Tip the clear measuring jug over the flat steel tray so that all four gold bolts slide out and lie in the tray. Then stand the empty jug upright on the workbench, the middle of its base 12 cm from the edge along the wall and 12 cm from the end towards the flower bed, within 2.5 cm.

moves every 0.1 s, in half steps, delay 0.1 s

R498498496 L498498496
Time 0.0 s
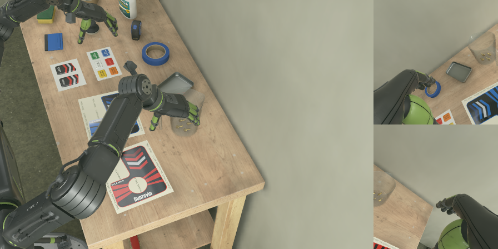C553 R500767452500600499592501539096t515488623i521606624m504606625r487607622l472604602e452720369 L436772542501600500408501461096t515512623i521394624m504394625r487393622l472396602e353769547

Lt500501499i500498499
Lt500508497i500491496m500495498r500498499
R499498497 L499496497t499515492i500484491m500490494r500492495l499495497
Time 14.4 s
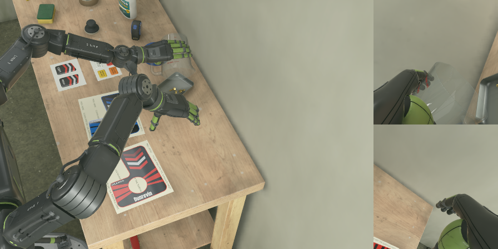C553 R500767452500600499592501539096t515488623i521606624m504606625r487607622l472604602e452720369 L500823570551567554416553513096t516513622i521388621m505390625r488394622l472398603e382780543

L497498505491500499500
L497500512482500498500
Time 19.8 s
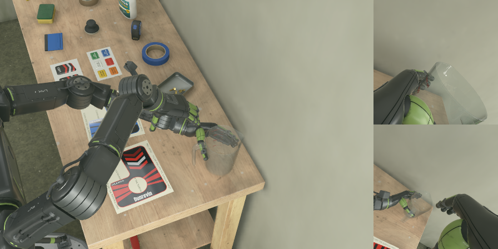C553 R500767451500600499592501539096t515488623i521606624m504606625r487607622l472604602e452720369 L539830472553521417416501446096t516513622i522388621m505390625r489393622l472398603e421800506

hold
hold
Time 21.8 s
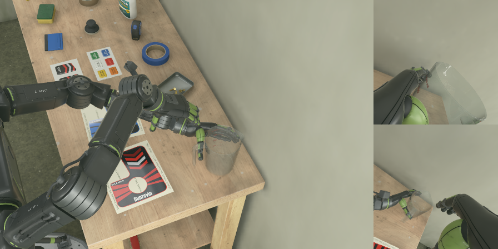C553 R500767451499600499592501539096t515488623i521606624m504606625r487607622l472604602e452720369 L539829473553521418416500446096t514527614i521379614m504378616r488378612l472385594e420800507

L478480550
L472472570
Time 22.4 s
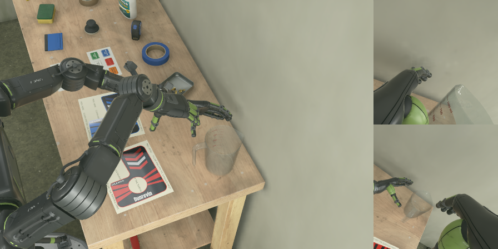C553 R500767452499600499592501539096t515488623i521606624m504606625r487607622l472604602e452720369 L531819496553521418416500446096t515527614i521379614m504378616r488378612l472385594e412789522

L485468533
L492480516500500500500
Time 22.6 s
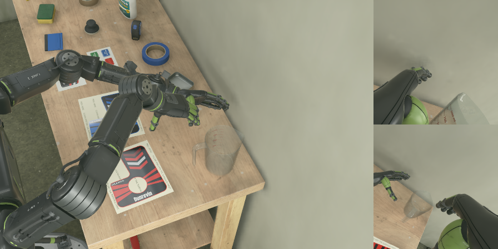C553 R500767452500600499592501539096t515488623i521606624m504606625r487607622l472604602e452720369 L530816499553521418416500446096t515527614i521379614m504378616r488378612l472385594e411786524

L497490505
hold
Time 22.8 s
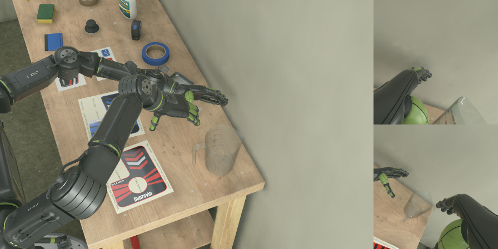C553 R500767452500600499592501539096t515488623i521606624m504606625r487607622l472604602e452720369 L529815501553521418416500446096t515527614i521379614m504378616r488378612l472385594e410785524

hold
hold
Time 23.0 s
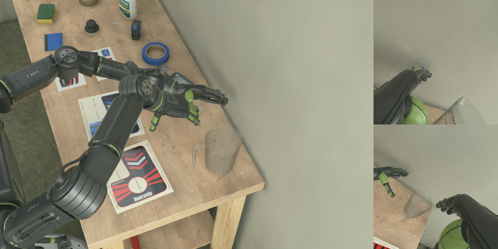C553 R500767452499600499592501539096t515488623i521606624m504606625r487607622l472604602e452720369 L529815501553521418416500446096t515527614i521379614m504378616r488378612l472385594e410785524

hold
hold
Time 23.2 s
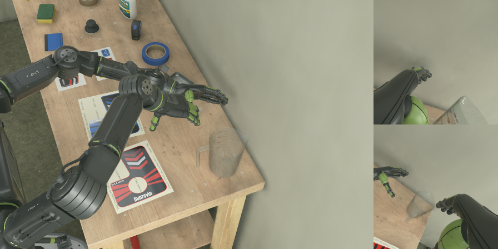C553 R500767452499600499592501539096t515488623i521606624m504606625r487607622l472604602e452720369 L529814501553521418416500446096t515527614i521379614m504378616r488378612l472385594e410785524

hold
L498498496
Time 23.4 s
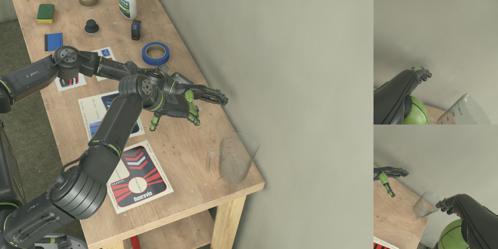C553 R500767452500600499592501539096t515488623i521606624m504606625r487607622l472604602e452720369 L529814501553521418416500446096t515527614i521379614m504378616r488378612l472385594e410785524

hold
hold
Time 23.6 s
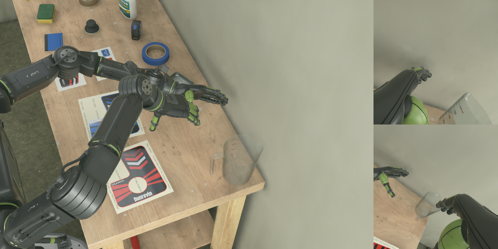C553 R500767452500600499592501539096t515488623i521606624m504606625r487607622l472604602e452720369 L529815501553521418416500446096t515527614i521379614m504378616r488378612l472385594e410785524

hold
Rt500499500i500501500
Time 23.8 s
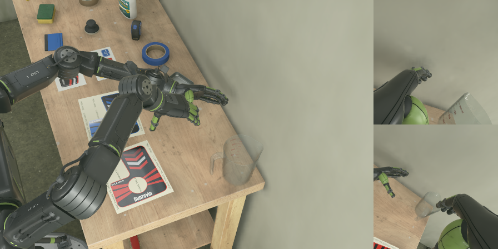C553 R500767452500600499592501539096t515488623i521606624m504606625r487607622l472604602e452720369 L529815501553521418416500446096t515527614i521379614m504378616r488378612l472385594e410785524

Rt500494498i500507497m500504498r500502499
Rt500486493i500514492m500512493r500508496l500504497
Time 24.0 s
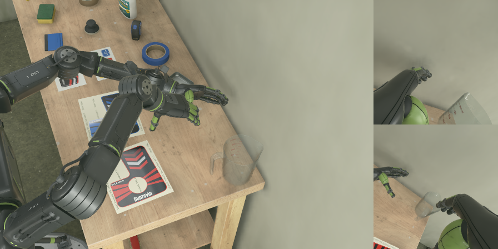C553 R500767452500600499592501539096t515485622i521608623m504608624r487608621l472604602e452720369 L529815501553521418416500446096t515527614i521379614m504378616r488378612l472385594e410785524

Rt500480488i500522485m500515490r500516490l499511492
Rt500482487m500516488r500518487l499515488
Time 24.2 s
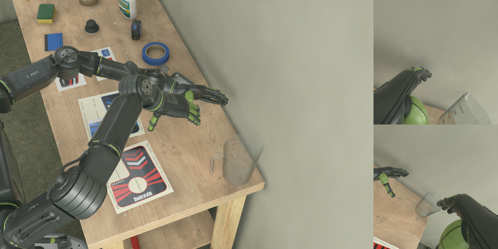C553 R500767452500600499592501539096t515472615i521621616m504619618r487618615l472610598e452720369 L529815501553521418416500446096t515527614i521379614m504378616r488378612l472385594e410785524

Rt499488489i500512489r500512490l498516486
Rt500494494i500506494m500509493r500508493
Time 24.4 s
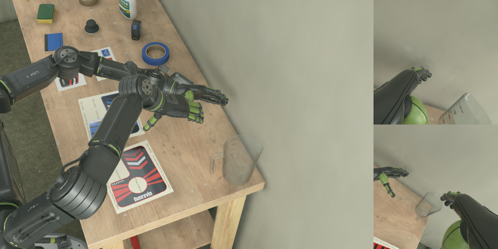C553 R500767452500600499592501539096t515465608i521628609m504626612r487626608l471620589e452720369 L529815501553521418416500446096t515527614i521379614m504378616r488378612l472385594e410785524

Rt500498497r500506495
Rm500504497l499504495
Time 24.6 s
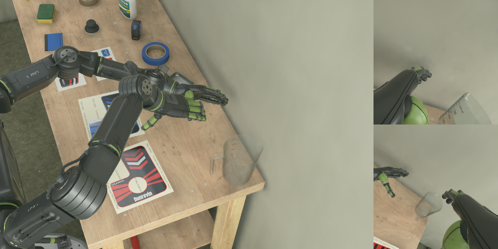C553 R500767452500600499592501539096t515464607i521630608m504629610r487628606l470622587e452720369 L529815501553521418416500446096t515527614i521379614m504378616r488378612l472385594e410785524

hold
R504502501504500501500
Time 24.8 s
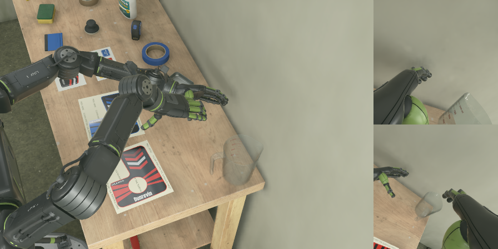C553 R500767452500600499592501539096t515464606i521630607m504630608r487631605l470623586e452720369 L529815501553521418416500446096t515527614i521379614m504378616r488378612l472385594e410785524

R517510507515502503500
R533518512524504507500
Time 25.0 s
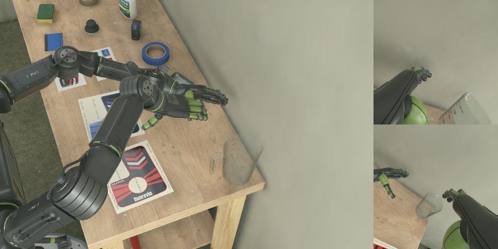C553 R502769453498600506593499538096t515464606i521630607m504631608r487631604l470624585e453722368 L529814501553521418416500446096t515527614i521379614m504378616r488378612l472385594e410785524

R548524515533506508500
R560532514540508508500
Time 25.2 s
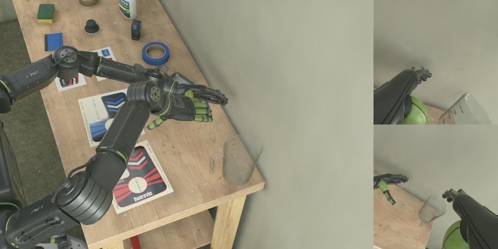C553 R508772456495598520594498535096t515464606i521630607m504631608r487631604l470624585e457725366 L529815501553521418416500446096t515527614i521379614m504378616r488378612l472385594e410785524

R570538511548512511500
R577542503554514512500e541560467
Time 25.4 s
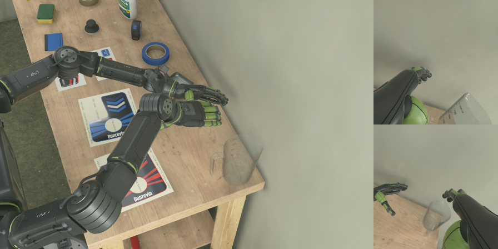C553 R516777458492592538595496530096t515464606i521630607m504631608r487631604l470624585e462731363 L529815501553521418416500446096t515527614i521379614m504378616r488378612l472385594e410785524

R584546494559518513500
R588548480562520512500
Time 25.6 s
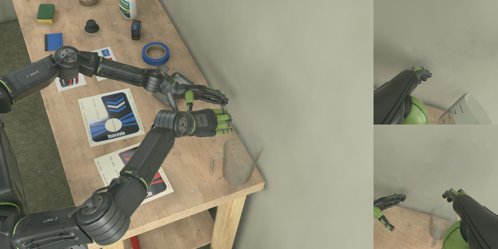C553 R525781458491581557597495523096t515464606i521630607m504631608r487631604l470624585e466738359 L529815501553521418416500446096t515527614i521379614m504378616r488378612l472385594e410785524

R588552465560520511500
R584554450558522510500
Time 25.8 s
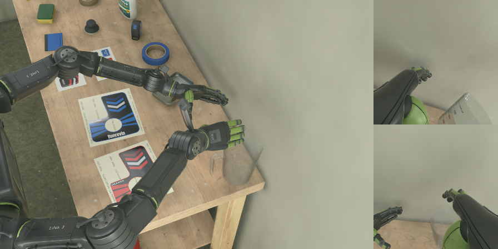C553 R533786456492571570599495516096t515464606i521630607m504631608r487631604l470624585e469747354 L529815501553521418416500446096t515527614i521379614m504378616r488378612l472385594e410785524

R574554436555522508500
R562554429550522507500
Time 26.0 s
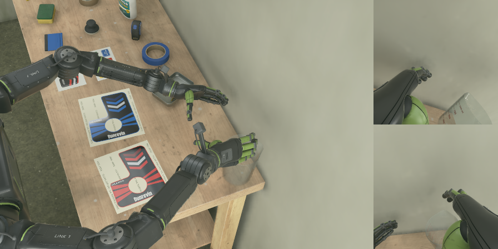C553 R542791450496554584600496507096t515464606i521630607m504631608r487631604l470624585e471755349 L530815501553521418416500446096t515527614i521379614m504378616r488378612l472385594e410785524

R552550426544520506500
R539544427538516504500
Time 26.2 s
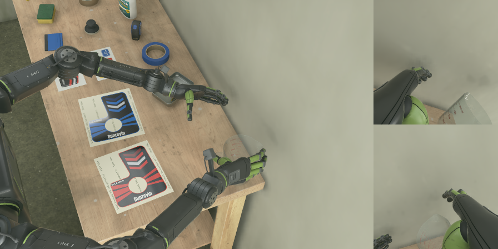C553 R548796442501539592600498499096t515464606i521630607m504631608r487631604l470624585e471761344 L529815500553521418416500446096t515527614i521379614m504378616r488378612l472385594e410785524

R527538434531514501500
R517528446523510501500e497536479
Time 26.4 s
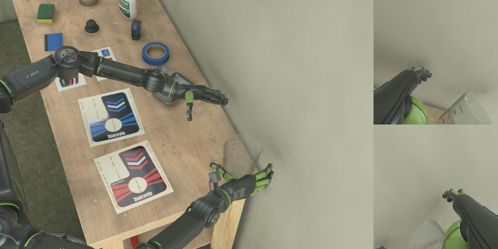C553 R552801433507526596600500493096t515464606i521630607m504631608r487631604l470624585e471768340 L529815500553521418416500446096t515527614i521379614m504378616r488378612l472385594e410785524

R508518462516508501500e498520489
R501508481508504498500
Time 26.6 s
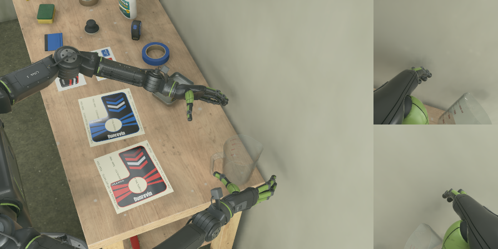C553 R554803430509522597600500491096t515464606i521630607m504631608r487631604l470624585e471770338 L530815500553521418416500446096t515527614i521379614m504378616r488378612l472385594e410785524

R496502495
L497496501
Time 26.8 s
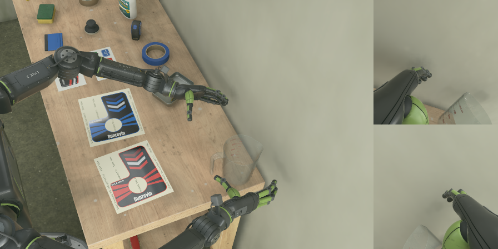C553 R554803429509521597600500491096t515464606i521630607m504631608r487631604l470624585e471770338 L529815500553521418416500446096t515527614i521379614m504378616r488378612l472385594e410785524

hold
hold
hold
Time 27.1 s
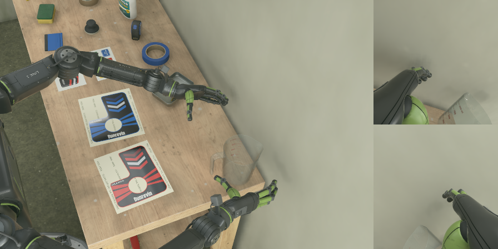C553 R554803429509521597600500491096t515464606i521630607m504631608r487631604l470624585e471770338 L530814500553521418416500446096t515527614i521379614m504378616r488378612l472385594e410785524

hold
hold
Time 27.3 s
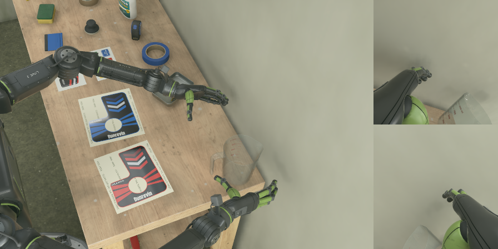C553 R554803429509521597600500491096t515464606i521630607m504631608r487631604l470624585e471770338 L530814500553521418416500446096t515527614i521379614m504378616r488378612l472385594e410785524

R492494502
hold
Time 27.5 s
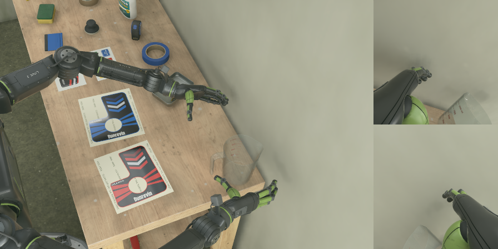C553 R553803429509521597600500491096t515464606i521630607m504631608r487631604l470624585e470770338 L530814500553521418416500446096t515527614i521379614m504378616r488378612l472385594e410785524

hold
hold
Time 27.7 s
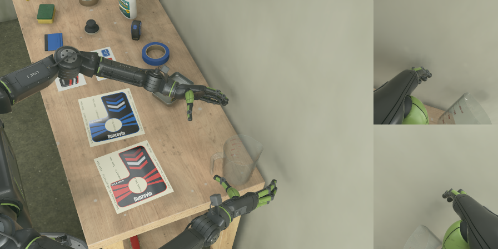C553 R553803429509521597600500491096t515464606i521630607m504631608r487631604l470624585e470770338 L530814500553521418416500446096t515527614i521379614m504378616r488378612l472385594e410785524

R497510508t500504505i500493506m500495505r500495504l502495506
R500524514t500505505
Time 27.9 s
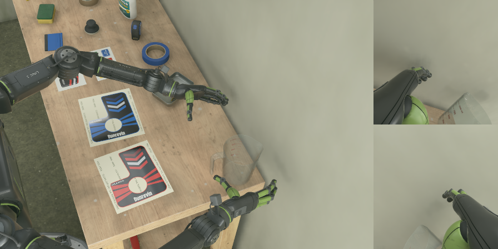C553 R553803429509521597600500491096t515464606i521630607m504631608r487631604l470624585e471771338 L530814500553521418416500446096t515527614i521379614m504378616r488378612l472385594e410785524

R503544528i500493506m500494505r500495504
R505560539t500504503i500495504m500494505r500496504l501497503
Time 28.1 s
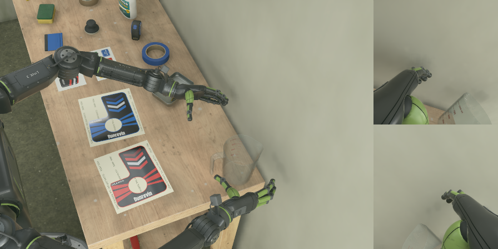C553 R554807431509521597600500491096t515467611i521624612m504626612r487627608l471619590e472773341 L530814500553521418416500446096t515527614i521379614m504378616r488378612l472385594e410785524

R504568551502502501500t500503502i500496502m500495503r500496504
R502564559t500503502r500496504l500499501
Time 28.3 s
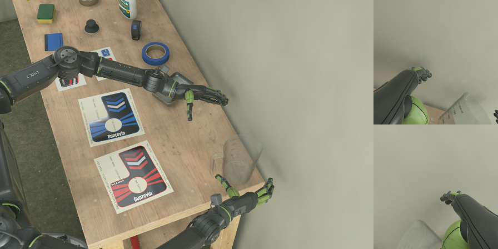C553 R555816438509521597600500491096t515470613i521621615m504622616r487624611l472618592e474778347 L530815500553521418416500446096t515527614i521379614m504378616r488378612l472385594e410785524

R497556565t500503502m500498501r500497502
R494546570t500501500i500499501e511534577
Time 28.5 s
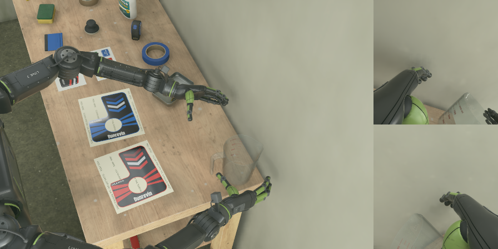C553 R555821443509520597600500490096t515471613i521620615m504621616r487622612l472617592e475783354 L530815500553521418416500446096t515527614i521379614m504378616r488378612l472385594e410785524

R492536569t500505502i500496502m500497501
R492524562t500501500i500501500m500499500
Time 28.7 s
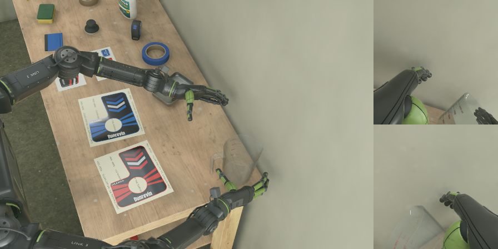C553 R554826451509520597600500491096t515473614i521619615m504620617r488621613l472617592e476785362 L530814500553521418416500446096t515527614i521379614m504378616r488378612l472385594e410785524

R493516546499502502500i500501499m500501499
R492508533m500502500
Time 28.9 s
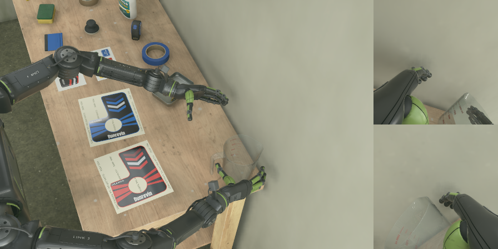C553 R554829457509520597600500490096t515475615i521618616m504619617r488621613l472617592e476787367 L530814501553521418416500446096t515527614i521379614m504378616r488378612l472385594e410785524

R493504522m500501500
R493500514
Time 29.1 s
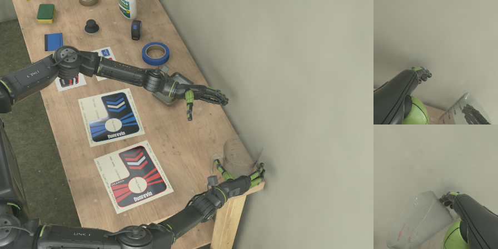C553 R554830460510521597599501490096t514474615i521619615m504621616r488621613l472617592e476788369 L530814501553521418416500446096t515527614i521379614m504378616r488378612l472385594e410785524

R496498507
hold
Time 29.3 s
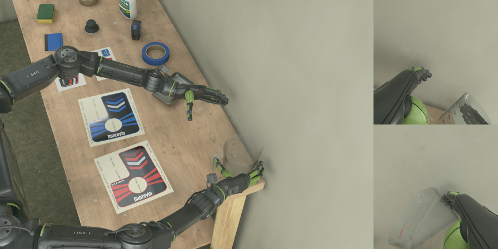C553 R553830462510521597599501490096t514474615i521620615m504621616r488621613l472617592e476789370 L530814501553521418416500446096t515527614i521379614m504378616r488378612l472385594e410785524

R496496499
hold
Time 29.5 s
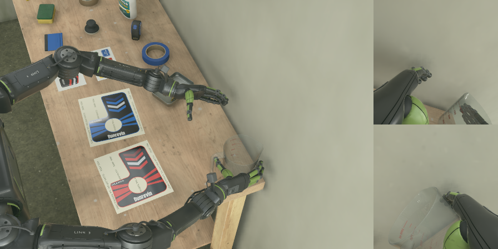C553 R553831462510521597599501490096t514474615i521620615m504621616r488621613l472617592e476789370 L530814501553521418416500446096t515527614i521379614m504378616r488378612l472385594e410785524

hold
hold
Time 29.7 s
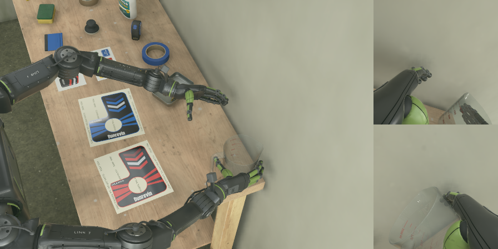C553 R553830462510521597599501490096t514474615i521620615m504621616r488621613l472617592e476789370 L530814501553521418416500446096t515527614i521379614m504378616r488378612l472385594e410785524

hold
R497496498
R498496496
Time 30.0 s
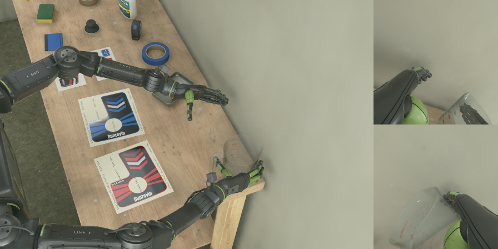C553 R553830462510521597599501490096t514474615i521620615m504621616r488621613l472617592e476789370 L530814501553521418416500446096t515527614i521379614m504378616r488378612l472385594e410785524

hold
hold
